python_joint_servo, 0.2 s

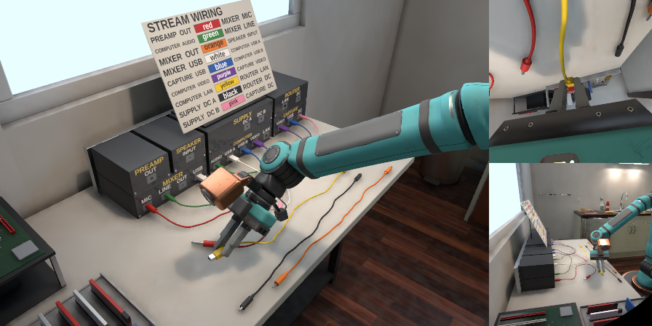R joints -8 2 121 61 58 -109, 632 248 61, 11 76 -64, -99 14 1, 15. Camera 201 656 677, 56 -62 -56, -74 -67 0
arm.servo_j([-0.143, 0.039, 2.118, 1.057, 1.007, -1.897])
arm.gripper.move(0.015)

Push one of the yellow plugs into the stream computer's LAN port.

arm.servo_j([-0.036, 0.014, 2.122, 1.061, 0.959, -1.843])
arm.gripper.move(0.000)
